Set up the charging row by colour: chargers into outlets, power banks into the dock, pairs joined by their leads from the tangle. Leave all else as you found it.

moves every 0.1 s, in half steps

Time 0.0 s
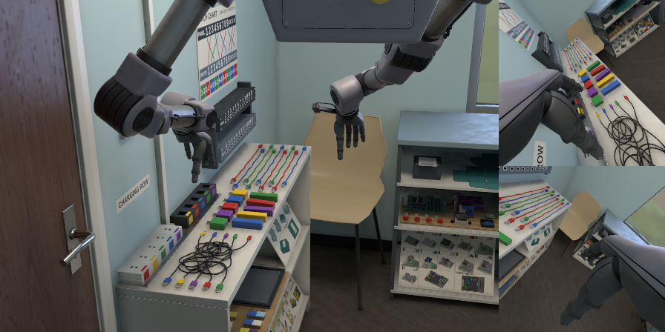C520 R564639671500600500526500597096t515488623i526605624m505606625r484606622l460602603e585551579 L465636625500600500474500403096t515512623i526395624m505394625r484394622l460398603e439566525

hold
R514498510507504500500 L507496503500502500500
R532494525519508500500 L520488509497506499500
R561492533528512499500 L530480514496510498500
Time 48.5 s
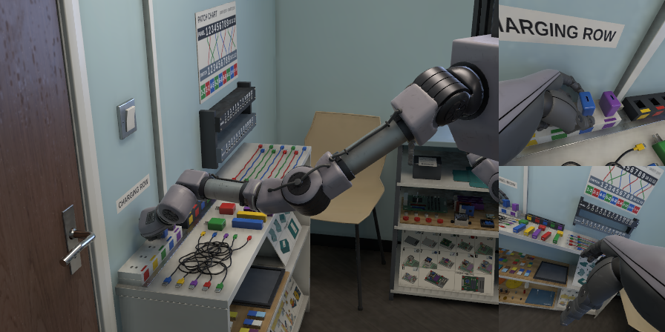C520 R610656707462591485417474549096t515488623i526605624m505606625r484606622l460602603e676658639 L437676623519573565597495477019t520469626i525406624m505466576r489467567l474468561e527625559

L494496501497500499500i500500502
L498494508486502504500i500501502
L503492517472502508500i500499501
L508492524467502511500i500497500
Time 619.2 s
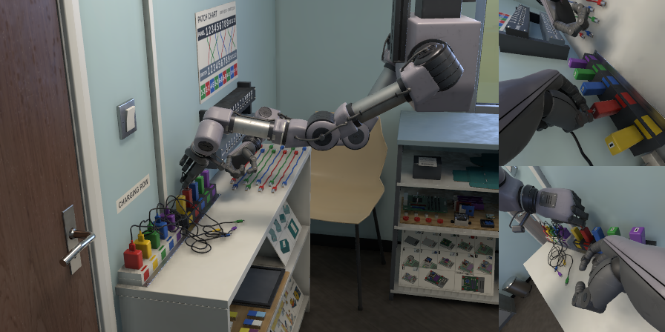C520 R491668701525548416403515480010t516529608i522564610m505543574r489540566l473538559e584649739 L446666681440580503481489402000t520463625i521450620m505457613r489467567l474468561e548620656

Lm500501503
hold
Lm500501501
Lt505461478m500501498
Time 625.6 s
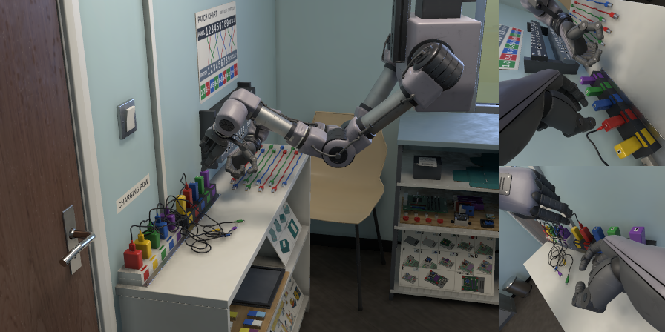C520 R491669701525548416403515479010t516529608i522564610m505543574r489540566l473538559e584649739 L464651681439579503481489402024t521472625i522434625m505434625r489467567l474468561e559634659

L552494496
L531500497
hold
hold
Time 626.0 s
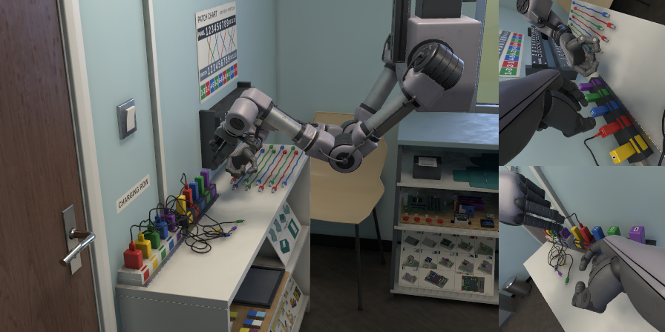C520 R491669701525548416403515480010t516529608i522564610m505543574r489540566l473538559e584649739 L469650680439579503481489402024t521472625i522434625m505434625r489467567l474468561e564638660

hold
hold
B500504498
B499509496
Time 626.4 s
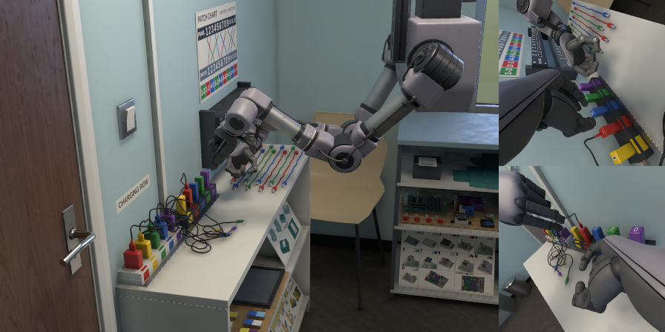C520 R491669701525548416403515480010t516529608i522564610m505543574r489540566l473538559e584649739 L469650680439579503481489402024t521472625i522434625m505434625r489467567l474468561e564638660

B498516493
B498523490
B498530487
B497535485
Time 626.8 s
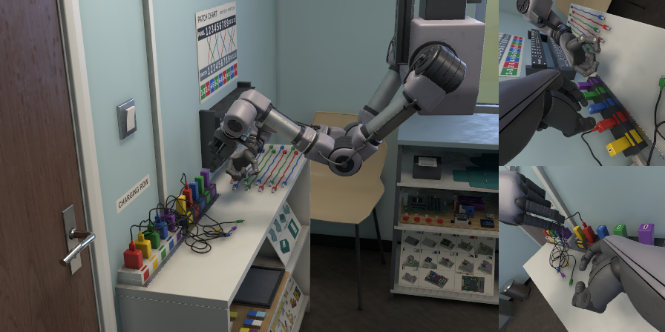C520 R492669695522548415403515483010t516529608i522564610m505543574r489540566l473538559e585649731 L469650675439579505478489403024t521472625i522434625m505434625r489467567l474468561e563638653

B496542482
B496547480
B496552478
B496557475
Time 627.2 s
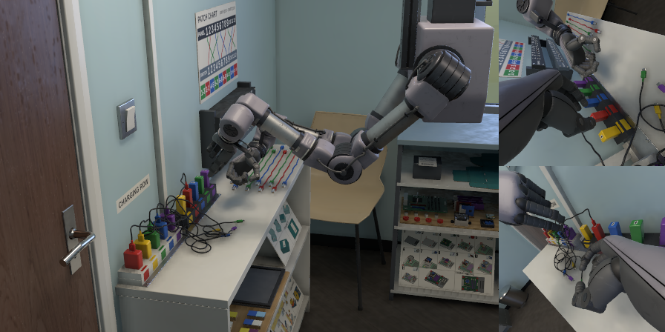C520 R492669683517548414402515489010t516529608i522564610m505543574r489540566l473538559e588649714 L468650664440579509472489405024t521472625i522434625m505434625r489467567l474468561e561638638

B496561473
B496566471
R499500498 B495569470
B495569470
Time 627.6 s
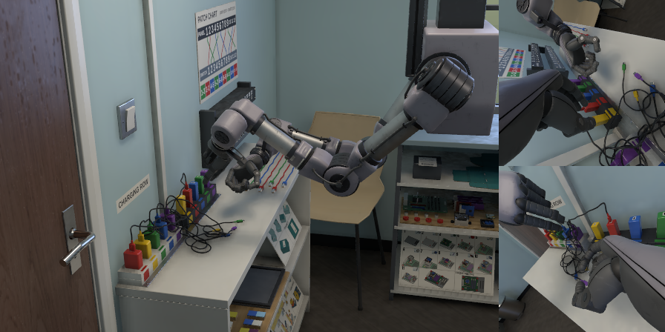C520 R491669669510548413401515496010t516529608i522564610m505543574r489540566l473538559e589649691 L466650652441579513465489407024t521472625i522434625m505434625r489467567l474468561e556638617

B495572469
L500500500 B496574468
B495576466
B495575467
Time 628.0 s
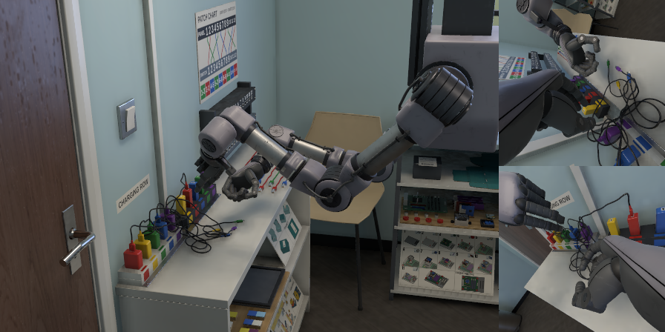C520 R489669649501548412401515507010t516529608i522564610m505543574r489540566l473538559e588649664 L462650635442579519455489411024t521472625i522434625m505434625r489467567l474468561e549638593

B495575467
B495572469
B495572469
B495571469
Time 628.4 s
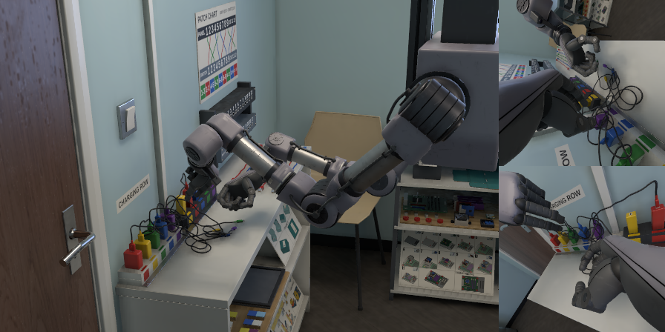C520 R485669632493548413402515516010t516529608i522564610m505543574r489540566l473538559e585649637 L456650620444579525447489416024t521472625i522434625m505434625r489467567l474468561e539638570

B496567471
B496564472
B496558475
B496554476
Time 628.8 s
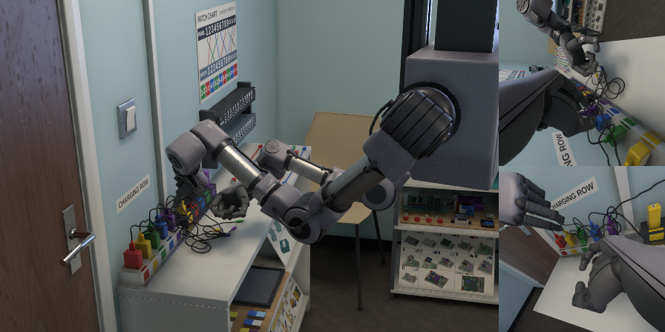C520 R480669618486548413404515524010t516529608i522564610m505543574r489540566l473538559e580649614 L451650608447579529440489420024t521472625i522434625m505434625r489467567l474468561e529638551

B496550478
B496545480
B497539483
B498533485
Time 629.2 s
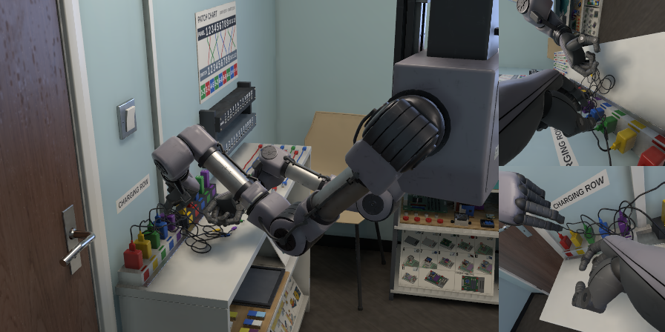C520 R476669608481548414405515529010t516529608i522564610m505543574r489540566l473538559e576649598 L446651600448579532436489424024t521472625i522434625m505434625r489467567l474468561e521638538

B498527488
B498520491
B498513495
B499506498
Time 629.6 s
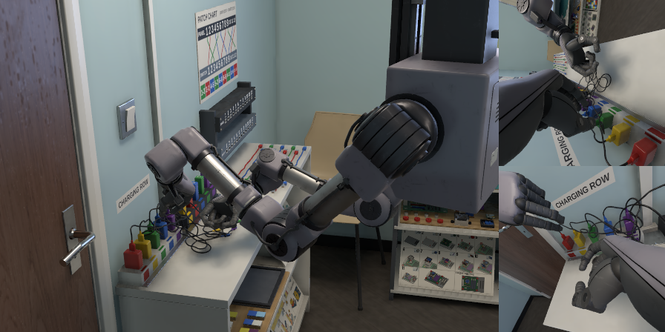C520 R474669604479548415406515531010t516529608i522564610m505543574r489540566l473538559e573649591 L444650597449579533434489425024t521472625i522434625m505434625r489467567l474468561e516638532

hold
hold
hold
hold
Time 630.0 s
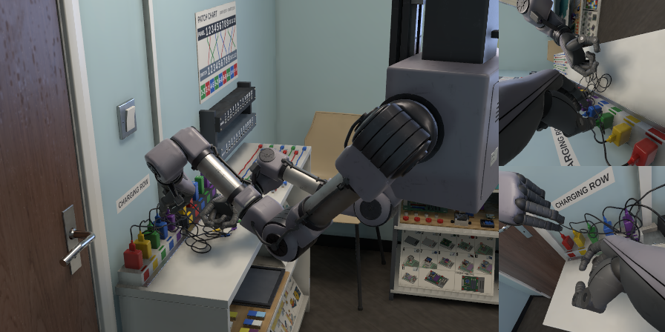C520 R474669605479548415406515531010t516529608i522564610m505543574r489540566l473538559e573649590 L444650597449579533434489425024t521472625i522434625m505434625r489467567l474468561e516638532

R501502513506506494500 L506504510506498494500
R502506529513512487500 L514508522512496485500
R506506543519516481500 L518512529518494479500
R506506548519518478500 L519512530518494477500
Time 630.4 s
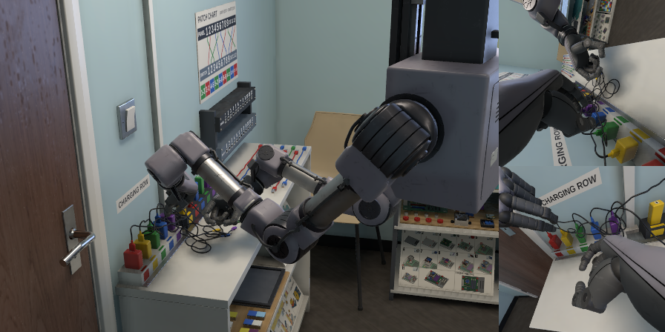C520 R475670610478556420410519539010t516529608i522564610m505543574r489540566l473538559e572648590 L447652601455581538436501423024t521472625i522434625m505434625r489467567l474468561e517639531

R510502553521522477500 L522512531519494474500
R512498556521524477500 L523508533521492473500
R512498556519526478500 L522508531519492474500
R512500556521526480500 L521506529519492474500
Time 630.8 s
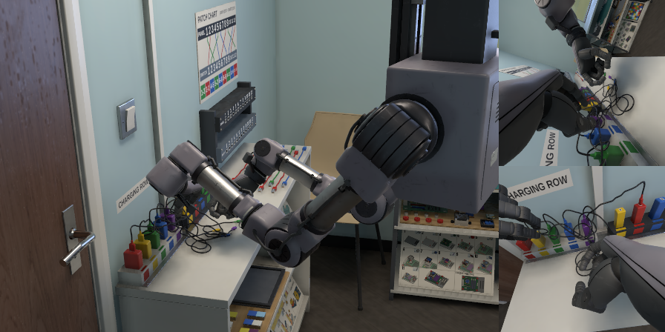C520 R477671624475572436424527559010t516529608i522564610m505543574r489540566l473538559e570647590 L453654609470582548444526422024t521472625i522434625m505434625r489467567l474468561e517640530

R515500557521528480500 L521504527518492472500
R515502554518528479500 L521504522518492472500
R515506554518528479500 L519502523517494470500
R515508554516528480500 L518500522517494470500
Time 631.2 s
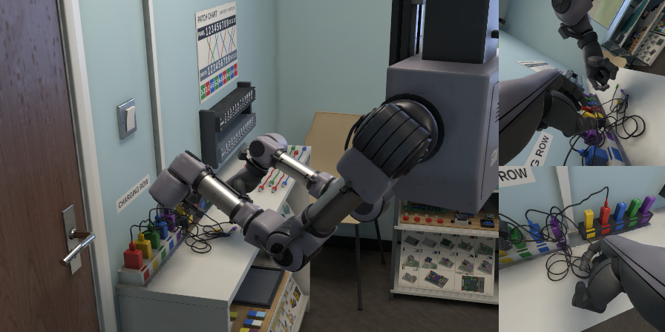C520 R480672635475582449440527575010t516529608i522564610m505543574r489540566l473538559e568645590 L457655614483581556454544423024t521472625i522434625m505434625r489467567l474468561e518641528

R512508554516528480500 L516498521515492472500
R515510554518528479500 L517498520515492472500
R514514553518528479500 L516498518515494472500
R513516551518528479500 L514496515515494472500
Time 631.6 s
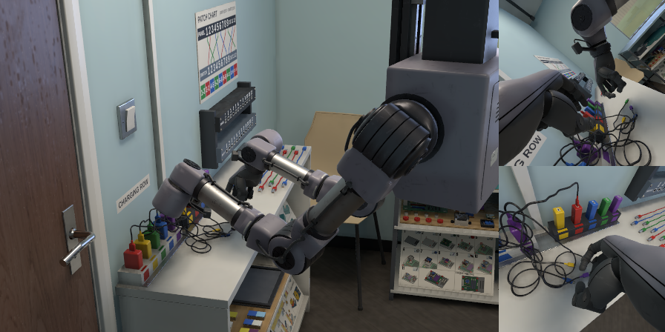C520 R483674649479592467463524590010t516529608i522564610m505543574r489540566l473538559e565643592 L461654619498575566471562427024t521472625i522434625m505434625r489467567l474468561e519643527

R513520551521528480500 L513496513514494470500
R511522552521526480500 L513496513514494470500
R511524552522524479500 L510494512514492470500
R511522552525524480500 L509494511513492468500
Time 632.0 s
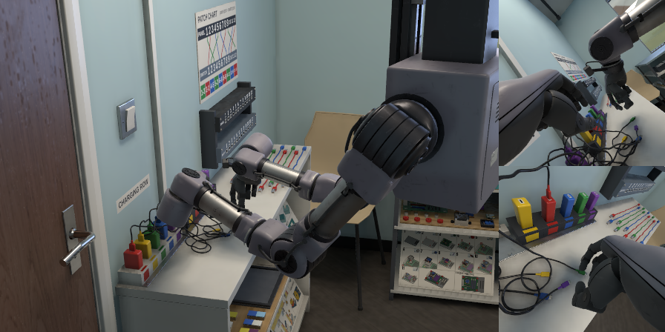C520 R486679660489598484484514598010t516529608i522564610m505543574r489540566l473538559e561639595 L464652622510567573490574433024t521472625i522434625m505434625r489467567l474468561e520644526

R512524549526522481500 L508494509513494468500
R509528544525518484500 L507496507512496471500
R506538532520512487500 L504496507511496476500
R504544518514506491500 L502496503507496481500
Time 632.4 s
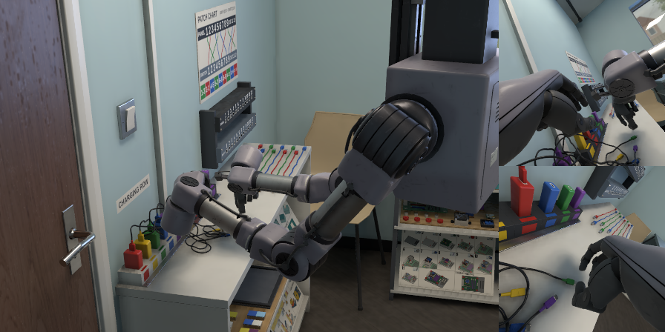C520 R488686669499600501496499600010t516529608i522564610m505543574r489540566l473538559e558636598 L466651624520558579508579440024t521472625i522434625m505434625r489467567l474468561e521645524

R504532510 L501496502504498488500
R502512503
hold
R499500498
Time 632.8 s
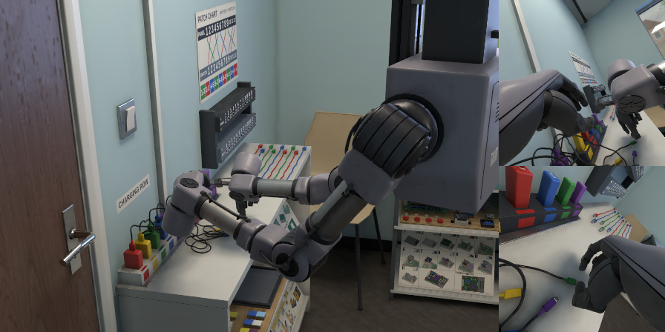C520 R489689670499600503496497600010t516529608i522564610m505543574r489540566l473538559e558635599 L466651624522556580511580441024t521472625i522434625m505434625r489467567l474468561e521645524

R499502498
R500514500500494500500
R501526502501488502500
R503530501500490500500
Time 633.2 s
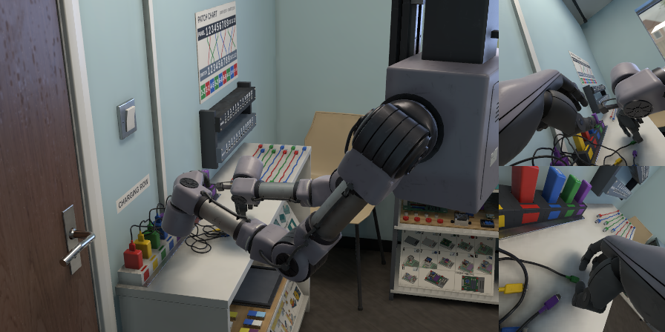C520 R489692670499600503491497600010t516529608i522564610m505543574r489540566l473538559e559636599 L466651624522556580511580441024t521472625i522434625m505434625r489467567l474468561e521645524

R502524499
R499514498
R498508501
R500506500
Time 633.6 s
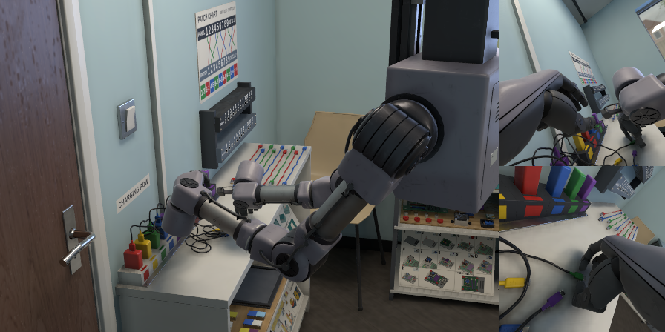C520 R489695670499600503490497600009t516529608i522564610m505543574r489540566l473538559e559636600 L466651624522556580511580441024t521472625i522434625m505434625r489467567l474468561e521645524

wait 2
Rt500501501i500498500
Rt500504501i500495500
hold
Rt500503500i500495500
